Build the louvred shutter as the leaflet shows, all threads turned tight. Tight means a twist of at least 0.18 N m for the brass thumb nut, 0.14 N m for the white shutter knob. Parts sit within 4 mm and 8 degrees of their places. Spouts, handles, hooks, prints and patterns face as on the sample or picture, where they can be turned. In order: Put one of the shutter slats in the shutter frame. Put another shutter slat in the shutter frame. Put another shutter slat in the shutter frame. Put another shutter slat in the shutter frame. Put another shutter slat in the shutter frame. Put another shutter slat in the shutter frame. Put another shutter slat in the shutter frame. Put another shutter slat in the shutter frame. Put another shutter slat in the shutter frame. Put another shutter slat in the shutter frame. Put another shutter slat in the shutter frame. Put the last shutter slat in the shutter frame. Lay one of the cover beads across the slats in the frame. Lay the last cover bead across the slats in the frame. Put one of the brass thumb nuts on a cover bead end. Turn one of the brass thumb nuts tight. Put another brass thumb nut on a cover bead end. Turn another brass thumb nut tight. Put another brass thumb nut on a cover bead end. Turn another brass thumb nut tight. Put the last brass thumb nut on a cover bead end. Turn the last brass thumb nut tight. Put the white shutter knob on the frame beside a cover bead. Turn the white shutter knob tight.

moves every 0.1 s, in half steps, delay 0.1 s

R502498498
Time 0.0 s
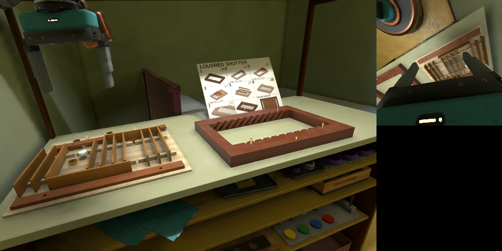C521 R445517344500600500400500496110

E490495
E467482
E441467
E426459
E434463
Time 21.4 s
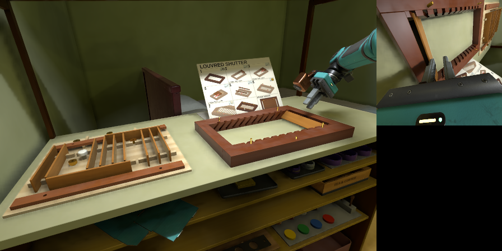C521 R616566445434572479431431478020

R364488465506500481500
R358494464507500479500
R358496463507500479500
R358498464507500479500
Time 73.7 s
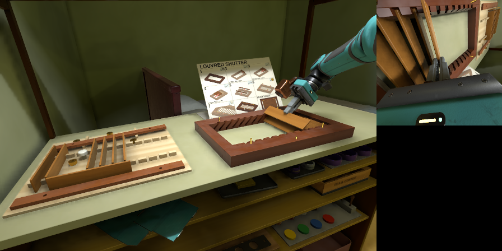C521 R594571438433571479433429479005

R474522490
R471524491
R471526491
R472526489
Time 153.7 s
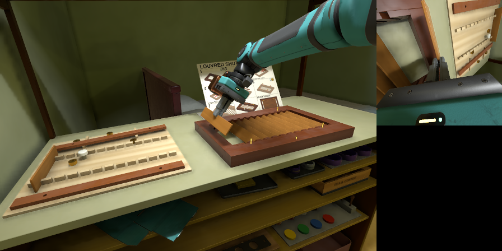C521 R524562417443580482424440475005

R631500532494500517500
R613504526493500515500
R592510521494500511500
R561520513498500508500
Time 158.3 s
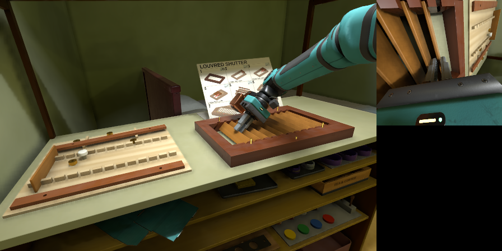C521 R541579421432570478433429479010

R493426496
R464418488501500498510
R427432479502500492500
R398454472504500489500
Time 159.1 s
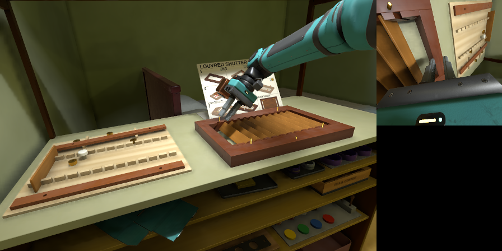C521 R524564417438576480428435477020

R359498462508500482500
R359498461507500483500
R360496463506500483500
R361496463506500483500
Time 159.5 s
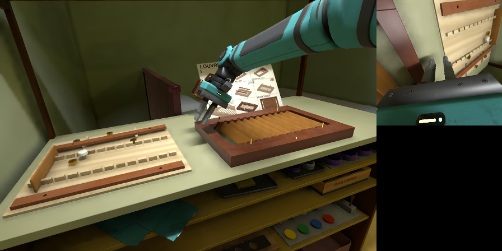C521 R502564411447583483421444474020

R361496461506500481500
R361496462508500482500
R361496462507500483500
R361498461507500483500
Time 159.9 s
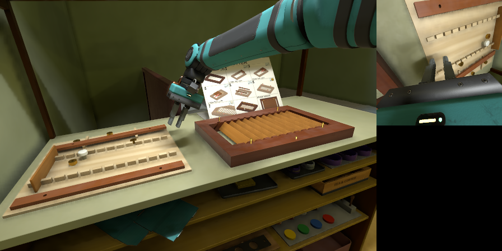C521 R480564405456589485416454473020

R363498462506500483500
R363496462506500483500
R363496462506500483500
R361494461506500483500
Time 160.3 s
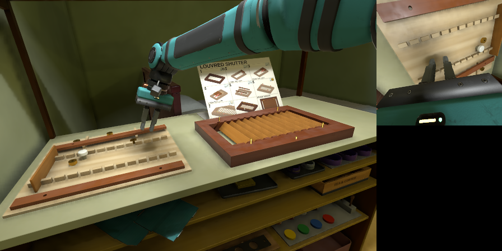C521 R457564400466593488411464471020

R361496461506500481500
R361496461508500482500
R363496462508500482500
R363494462507500484500
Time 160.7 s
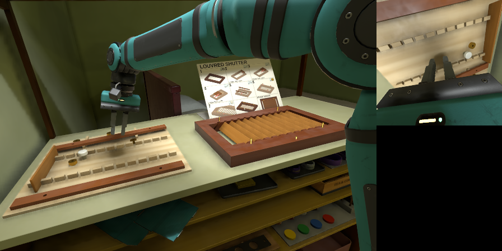C521 R435564394476597492408474470020

R363494463506500483500
R363496463506500483500
R363496463506500481500
R363496462506500481500
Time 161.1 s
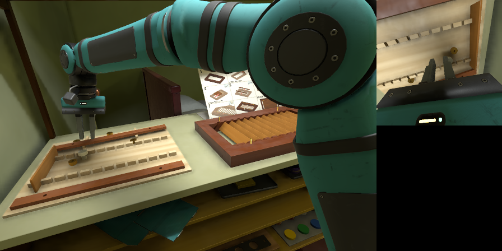C521 R413563388486599496406485469020

R369498463506500483500
R381506465505500485500
R406518473504500489500
R433530480502500492500
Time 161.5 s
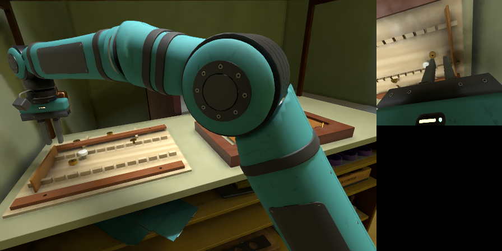C521 R391563383496600499405496469020

R464532488502500494500
R484528493
R497516495
R501508498
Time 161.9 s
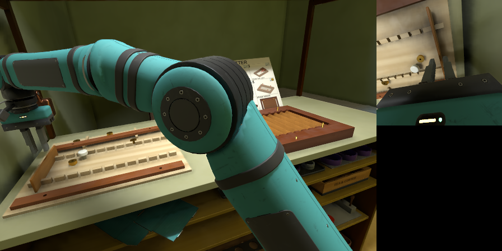C521 R383568380500600500405500469020

hold
hold
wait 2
R504496499
hold
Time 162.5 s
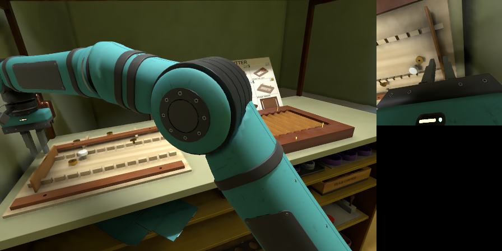C521 R382570380500600500405501469020

hold
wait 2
R503506499
R503516499
R503530499
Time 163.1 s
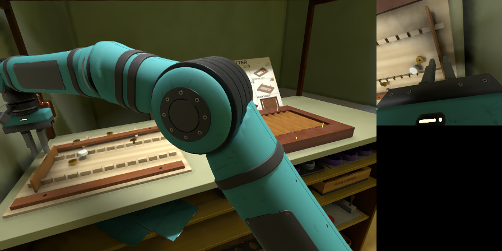C521 R383570380500600500405500469020

R503536499
R503534499
R503526499
hold
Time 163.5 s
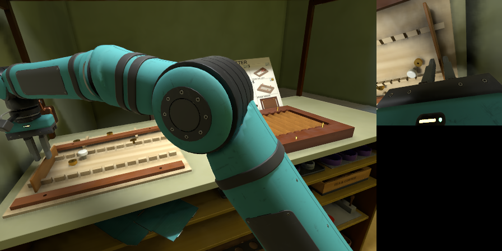C521 R383575381501600500405501469020

R503506499
hold
R503498497499500502480
hold
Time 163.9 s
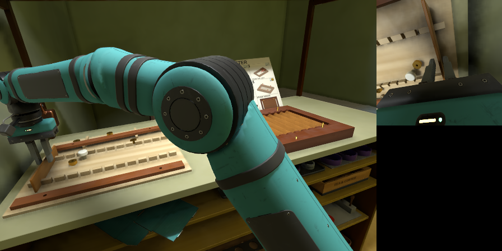C521 R383578381500600500405501469020

hold
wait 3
R503494499
R503482499
R503466499
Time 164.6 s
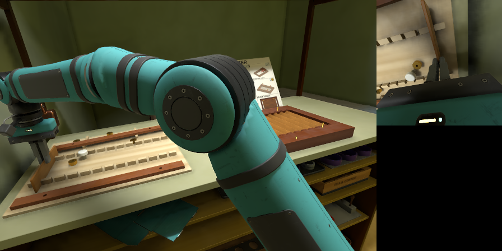C521 R383578380500600500405500469005

R501438498
R503416499
R510408501
R526414504499500502500
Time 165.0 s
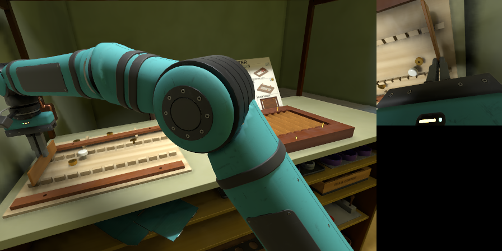C521 R383571381500600500405500469005

R559436513498500508500
R592458520496500511500
R622478527495500515500
R637492532494500517500
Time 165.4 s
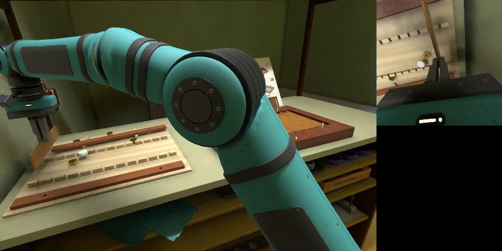C521 R389560382497600499405497469005

R641500533494500519500
R642502534496500520500
R644500535496500520500
R644500535496500518500
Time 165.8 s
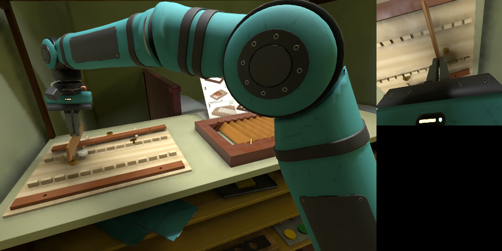C521 R411559388487599495406486469005

R644500535494500517500
R644502535494500517500
R644502535494500517500
R644500535496502520500
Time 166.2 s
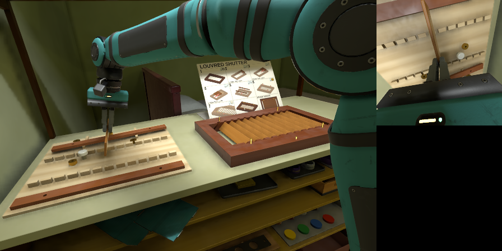C521 R434560394477597492408476470005

R642500534496502520500
R642500534494502519500
R644500534494500517500
R644500534494500517500
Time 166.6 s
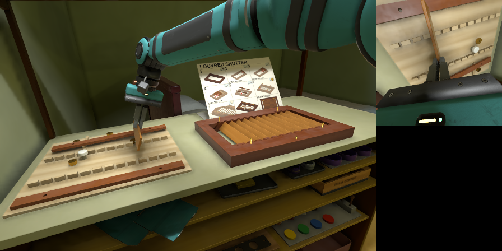C521 R456560399466594489411465471005

R645500534494500517500
R645500534494500517500
R645500534494500517500
R644500536494500517500
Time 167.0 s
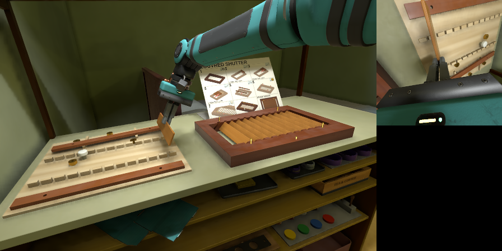C521 R479561405457589486415455473005

R644500536494500517500
R645500534494500517500
R645502534494500517500
R644500536494500517500
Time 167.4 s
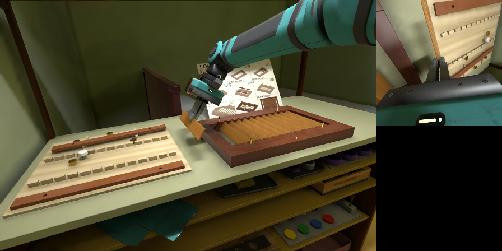C521 R502561411449584483420446474005

R644502536494500519500
R642502535494500519500
R634502533494500517500
R623500529495500515500
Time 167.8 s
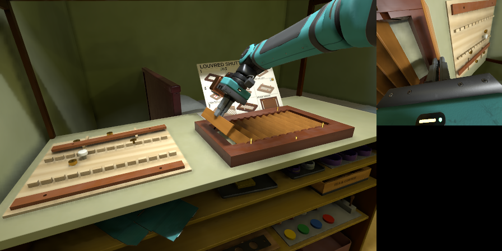C521 R524562417440578481426437476005

R603506525496500513500
R580514519497500510500
R546526508496500507500
R513534500
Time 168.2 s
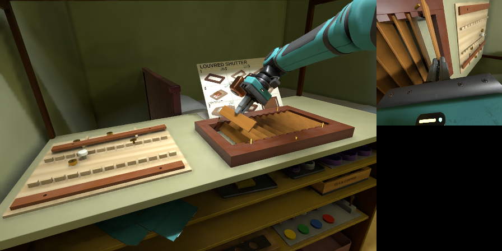C521 R542563422434572479432431478005

R494534494
R487530494
R491518495
hold
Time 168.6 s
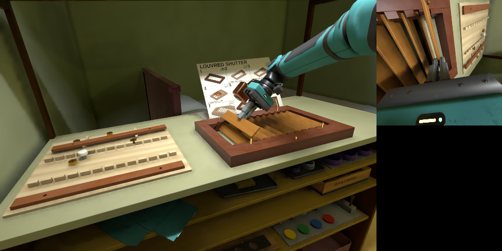C521 R544568422433571478433429479005

hold
hold
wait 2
R497498497
hold
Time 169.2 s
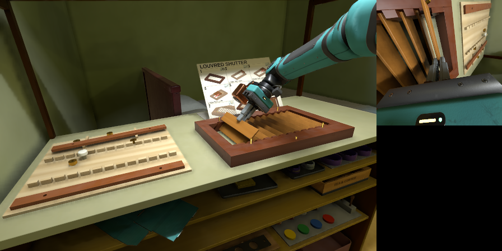C521 R543570422433571478433429479005

hold
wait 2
R494500498
R490504497
R487508496
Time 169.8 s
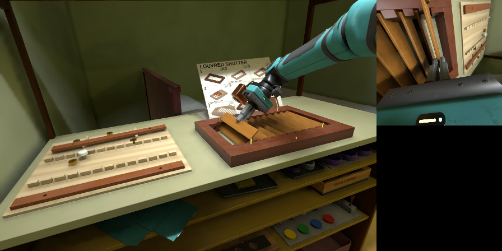C521 R543570421433571478433429479005

R485512493503500499500
R483516493
R480518492
R478522491
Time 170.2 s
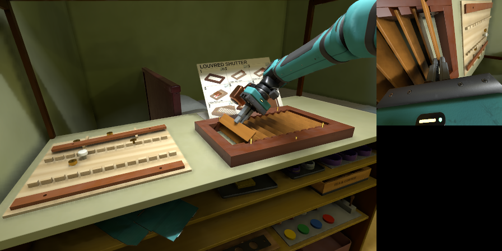C521 R540572421433571479432430478005

R474526490
R472526489
R472528489
R476524490
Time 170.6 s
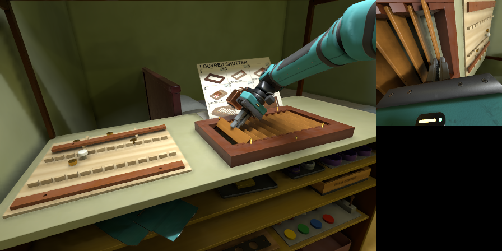C521 R536576420433571479432430478005

R482518492
R487510494
hold
hold
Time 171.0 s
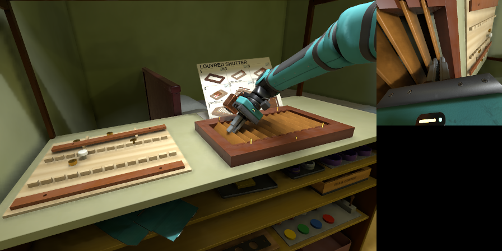C521 R533580419433571479432430478005

hold
hold
R501498498500500500510
R501498498500500500505
hold
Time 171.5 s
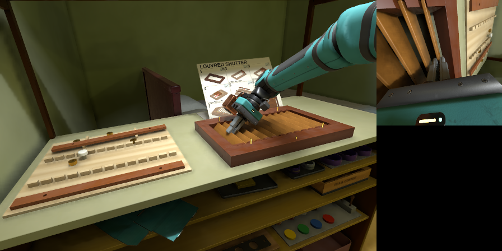C521 R533580418433571479432430478006

hold
R504494501
R512484502
R520470504
R522452505
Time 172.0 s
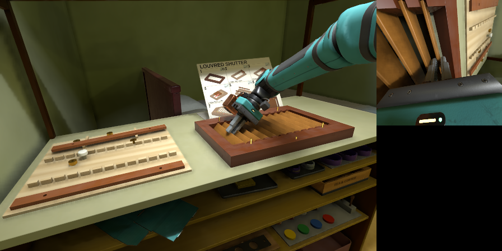C521 R533580419433571479432430478010

R508434501500502500500
R484420491498504499500
R457424478497510495536
R431444464495520490500
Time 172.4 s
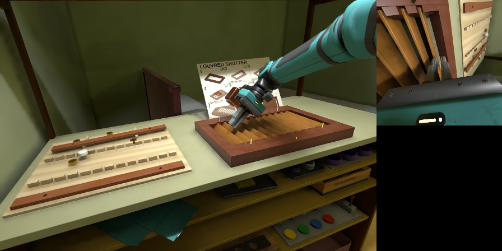C521 R535571419433571479432430479010

R414468452492530483500
R406488446490538481500
R403496443490542478500
R402498442488544479500
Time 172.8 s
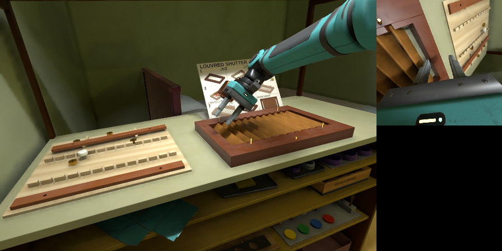C521 R523564413436576485425435491046

R402500442489544478500
R402500439489544478500
R403500440490544479500
R404500440490544477500
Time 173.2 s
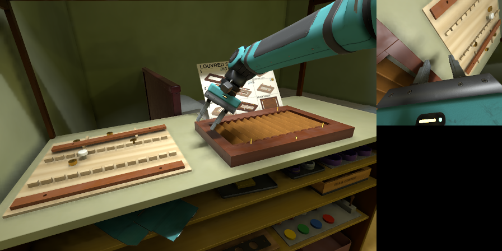C521 R507565404444583495418445514046

R403500439488544478500
R404498440489544478500
R404500439488544479500
R404500439488544479500
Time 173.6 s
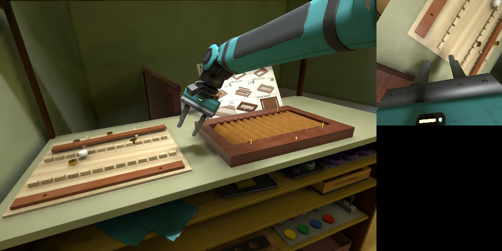C521 R492565395454589502418457538046

R405500437489542479500
R406500438489542479500
R405498437490542478500
R405498437488544479500
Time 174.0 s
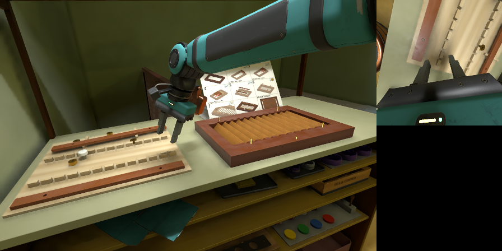C521 R476566385467594506425470559046

R405498434489544478500
R406500436487544479500
R405500436488544478500
R406500435486544479500
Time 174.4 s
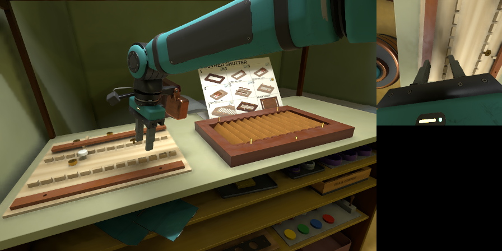C521 R461566375480598507439482577046

R409500438488542479500
R415504440488540481500
R427514447491534484500
R443526457491526487500
